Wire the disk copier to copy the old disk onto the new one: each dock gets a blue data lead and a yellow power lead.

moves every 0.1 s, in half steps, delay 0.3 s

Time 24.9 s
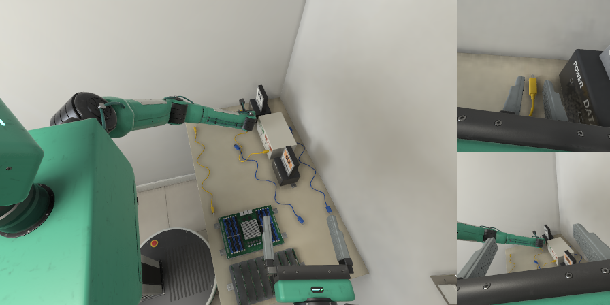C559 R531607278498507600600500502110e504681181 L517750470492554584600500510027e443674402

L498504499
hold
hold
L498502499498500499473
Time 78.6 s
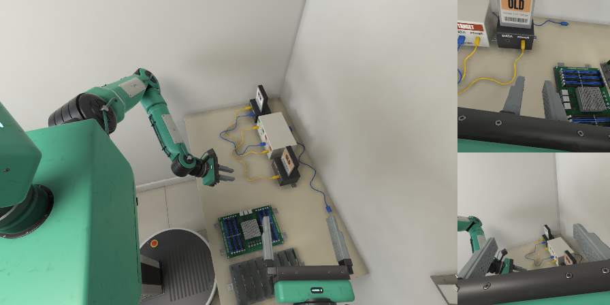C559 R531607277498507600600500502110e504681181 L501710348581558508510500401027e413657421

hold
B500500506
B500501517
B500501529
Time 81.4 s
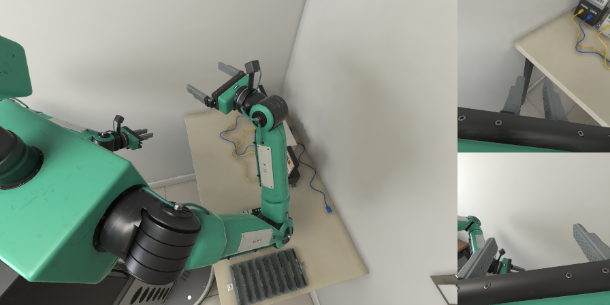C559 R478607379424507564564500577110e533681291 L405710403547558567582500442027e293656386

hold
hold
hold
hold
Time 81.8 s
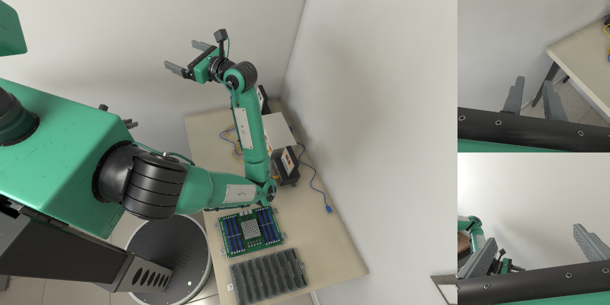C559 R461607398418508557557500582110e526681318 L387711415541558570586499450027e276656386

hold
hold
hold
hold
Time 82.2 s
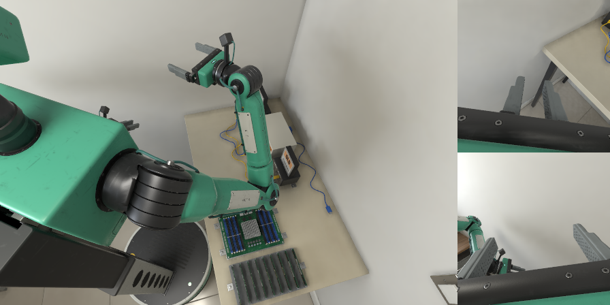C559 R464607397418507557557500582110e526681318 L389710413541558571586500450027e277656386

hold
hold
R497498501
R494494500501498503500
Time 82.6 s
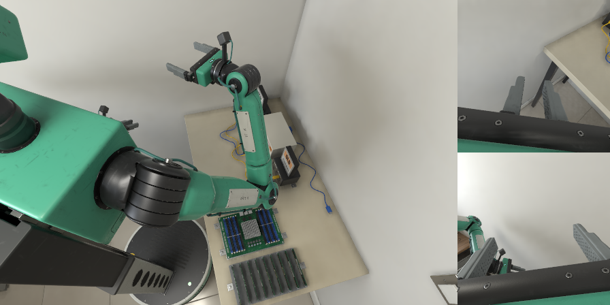C559 R463607396418507557557500582110e526681318 L389710413541558571586500450027e277656386

R491490497504496508500e501500498
R487486496504496512500e504500495
R484482497506494515500e501500496
R481476500506494519500e499500497
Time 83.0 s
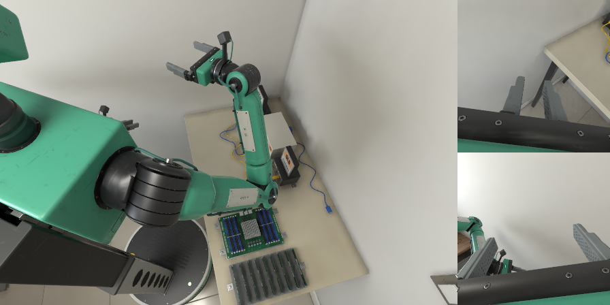C559 R463606397418506556556500583110e526681319 L389710414541558571586500450027e277656386

R480474504507494523500e499500496
R480470504505492529500e501502496
R484468505506494534500e502502494
R487466508504496537500e502502494
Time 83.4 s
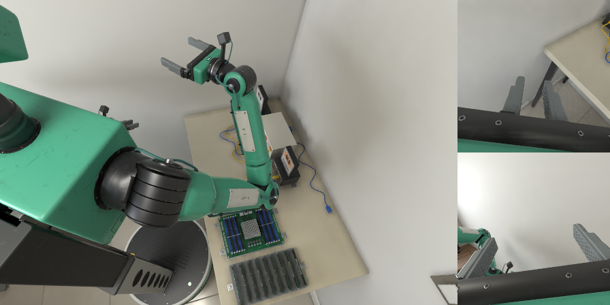C559 R459602397415493553553504585110e526681318 L389710413541558571586500450027e277656386

R494468513503498541500e500502494
R502472520500500544500e501502492
R509480528495504547500e499502491
R519490538490508547500e499502491
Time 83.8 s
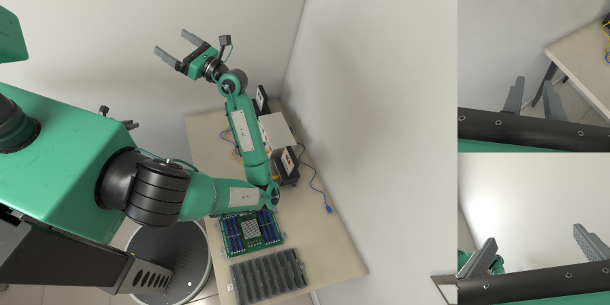C559 R456596399418470549547514587110e527681316 L389710413541558571586500450027e277656386

R527502545486514548500e499504491
R535518554481518551500e501504490
R541538560475522549500
R547562567468526544500
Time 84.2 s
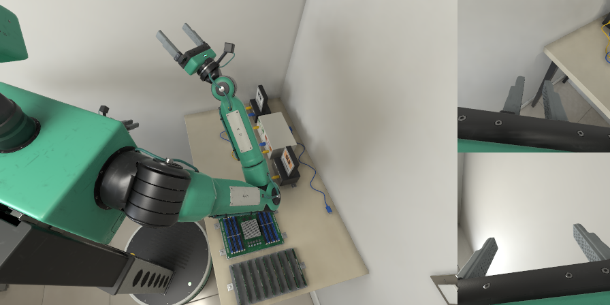C559 R458592407435448554542534584110e527681314 L389710413541558571586500450027e277656386

R550584565463530542500e502502488
R552606560458534538500e499504489
R550628553452536530500
R549646542448538523500
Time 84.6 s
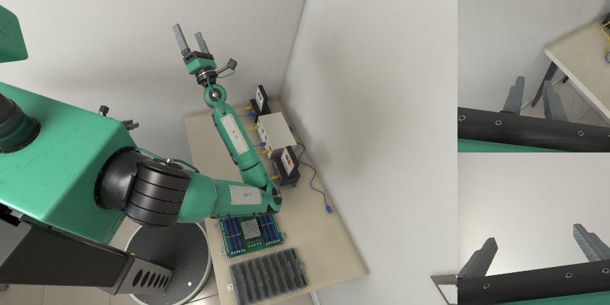C559 R467603421465444575538564566110e528681312 L389710413541558571586500450027e277656386

R551662525445540513500e506496487
R549670506442542502500e509494486
R551674486440540490500e511492485
R554670465437538481500e514492484
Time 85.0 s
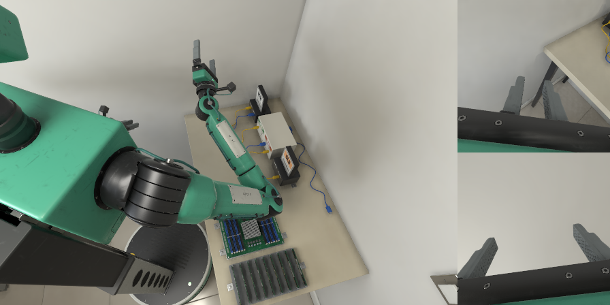C559 R477632432498471596535589528110e529681309 L389710413541558571586500450027e277656386

R555662449436534472500e514492484
R556648434436528466500e515490482
R556636422434524463500e515488482
R556618415437520462500e515488482
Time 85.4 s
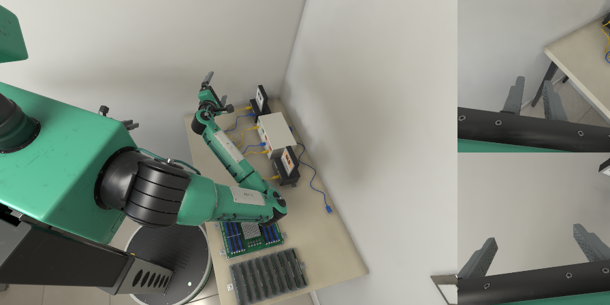C559 R488669429525513596545586476110e531680305 L389710413541558571586500450027e277656386

R552600414440514465500e514490484
R547580417445510469500e513490485
R541564421451508471500
R534548431458506475500
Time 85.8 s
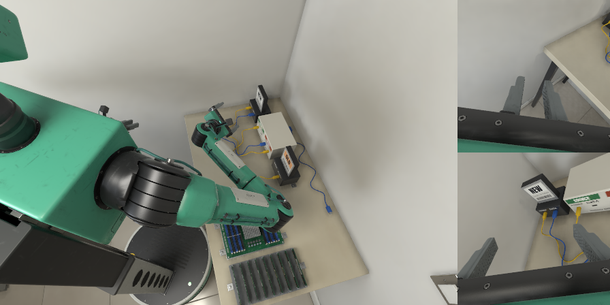C559 R500697412548543576558550435110e534678300 L389710413541558571586500450027e277656386

R525536443466504482500
R520524458475504487500
R514516471482502490500
R507506485491502495500
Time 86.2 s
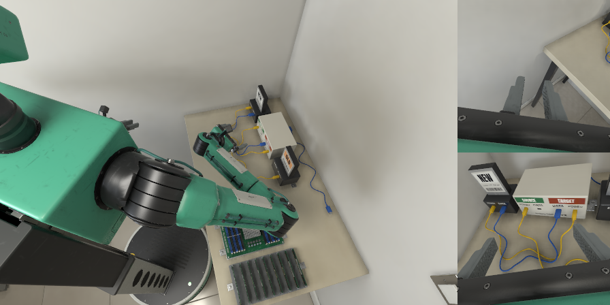C559 R509711396561555556561512422110e537676297 L389710413541558571586500450027e277656386

hold
hold
R499498497
hold
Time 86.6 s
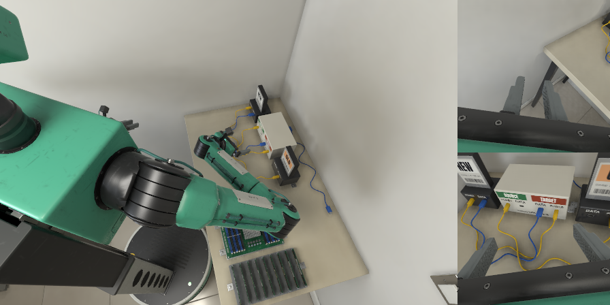C559 R511714392565557549560500420110e538675295 L389710413541558571586500450027e277656386

R499496497
R499496497
hold
R499498497
hold
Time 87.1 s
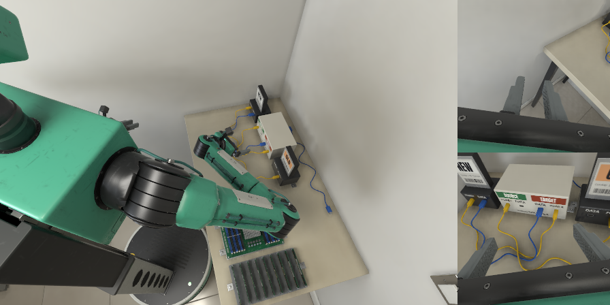C559 R511714391565557549560500420110e538675296 L389710413541558571586500450027e277656386

hold
R513504468496510505460
R529508440492522512460
R536510424492528516460
R538508418492530516464
R539510414492532516500
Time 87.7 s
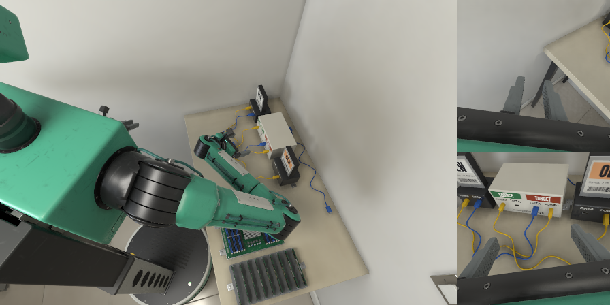C559 R513714387566560545556500417093e538675294 L389710414541558571586500450027e277656386

R539510414492534516500
R539512414495534515500
R540510412495534515500
R541510410497534514500
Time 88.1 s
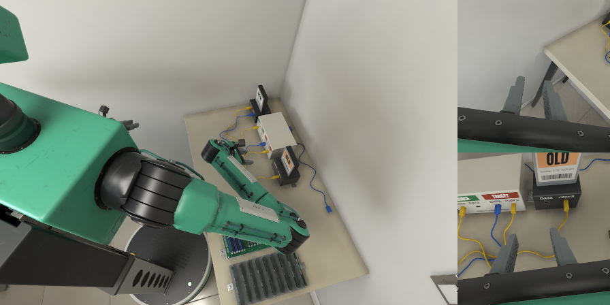C559 R522717370566571526536500407046e541671284 L389710413541558571586500450027e277656386

R541510410498534512500
R541510410500534513500
R541508408501536511500
R544508407499538508500
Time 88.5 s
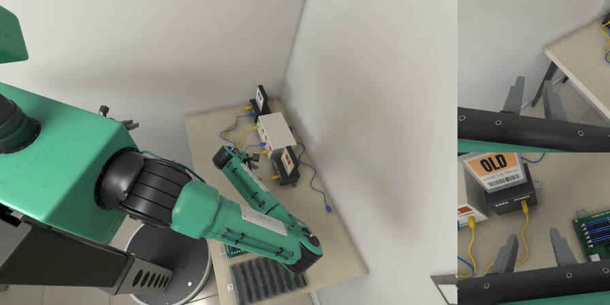C559 R531719352562578507511500401046e545663272 L389710413541558571586500449027e277656386

R544508407501538504500
R549508411501536503500
R558506416499536502500
R570504431498538499500
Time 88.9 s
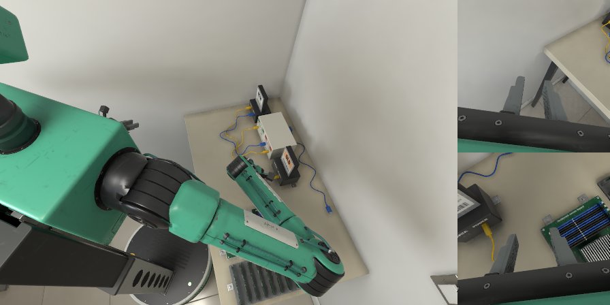C559 R540721332556582491484500401046e550649260 L389710413541558571586500450027e277656386

R581504447499538497500
R588502470499536497500
R592498489497536495500
R592496503496536494500
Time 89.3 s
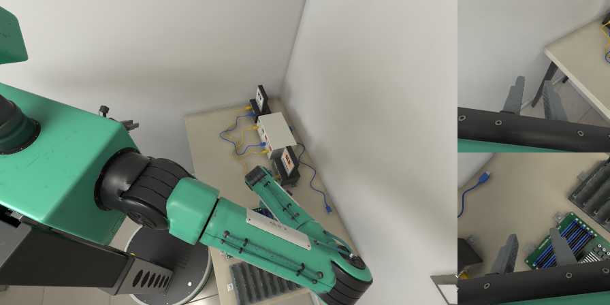C559 R554723316551583476458500409046e555632255 L389710413541558571586500450027e277656386

R589496511494536494500
R591498518496530494500
R594500523496524494500
R592510527
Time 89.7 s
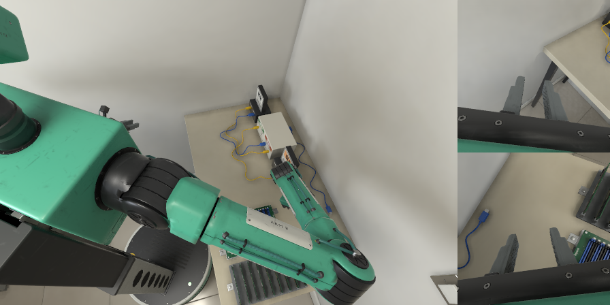C559 R574724315545580461435500424046e555630256 L389710413541558571586500450027e277656386

R589522536
R578540543
R563558551
R540570551501498498500
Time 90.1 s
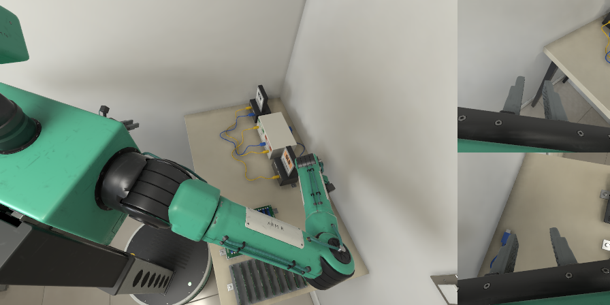C559 R595726320541578452424499435046e554643262 L389710413541558571586500450027e277656386

R520568547
R506542527501498498500
R499512510
R497498501
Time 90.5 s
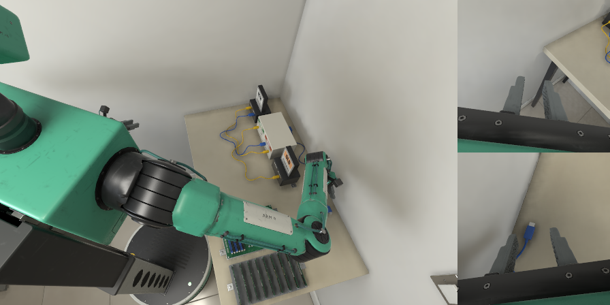C559 R607739331540578452424499435046e550658277 L389710413541558571586500450027e277656386

hold
hold
hold
R497498503
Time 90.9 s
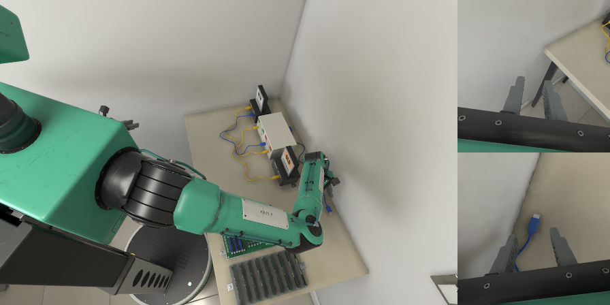C559 R607742333541578453425500434046e548662282 L389710413541558571586500450027e277656386

hold
R497498501
hold
hold
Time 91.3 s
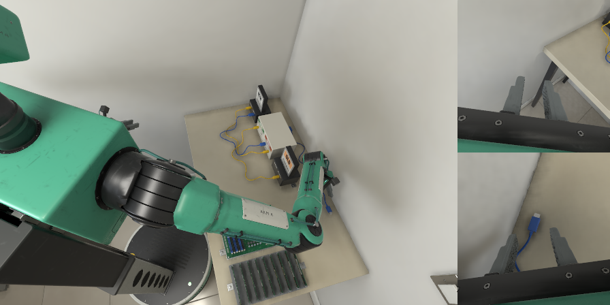C559 R607742334541578453425500434046e548662282 L389710413541558571586500450027e277656386

hold
R512518477500506500500
R525540458500512500500
R522550459500512500500
R513546473500508500500
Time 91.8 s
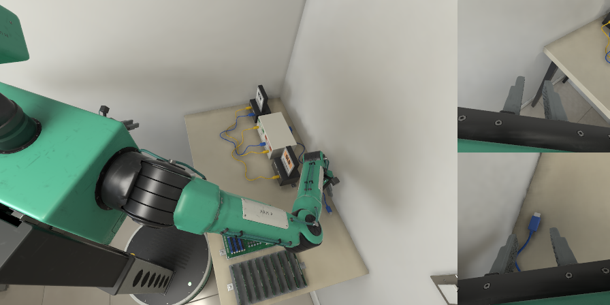C559 R607743334541578453425500434046e548662283 L389710413541558571586500450027e277656386

R505536485
R503524492
R499512496
hold
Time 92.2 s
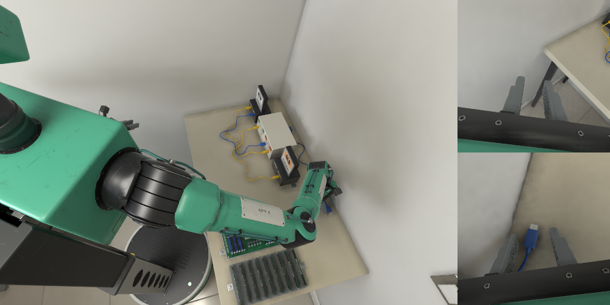C559 R612753326537578449420500440046e545666286 L389710413541558571586500450027e277656386

hold
hold
R499504497500500500460
R499504497500500500460
R499504497500500500464
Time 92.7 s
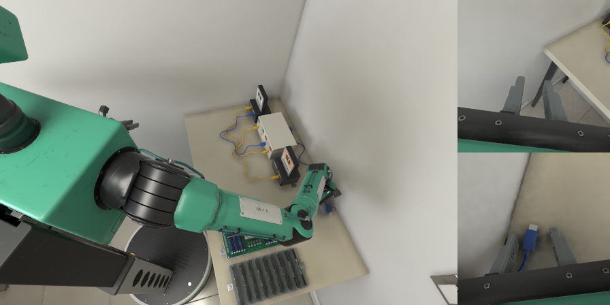C559 R612755326537578449420500440046e544667288 L389710413541558571586500450027e277656386

hold
R499504496502500501500
hold
hold
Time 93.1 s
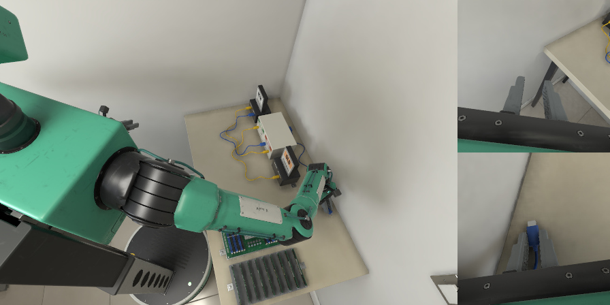C559 R612755326538577449420500440016e544667288 L389710413541558571586500450027e277656386

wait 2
R499474497
R498442499
R499410504499494497500
R492398510497488497500
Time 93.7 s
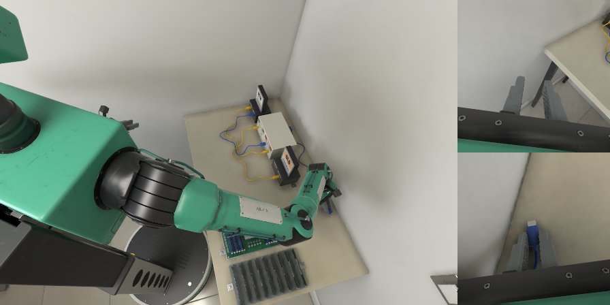C559 R612755326537578449420500440016e544667288 L389710413541558571586500450027e277656386

R492398518493478496500
R492404523492468493500
R494406525491464490500
R493406527491464490500
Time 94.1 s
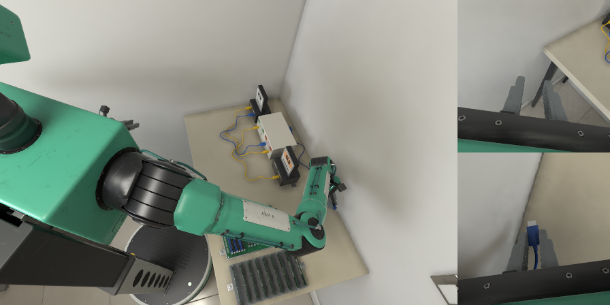C559 R612740327541577451423500437016e549659279 L389710413541558571586500450027e277656386

R490410528492462491500
R490408530493462489500
R489408532495464490500
R489406534496464488500
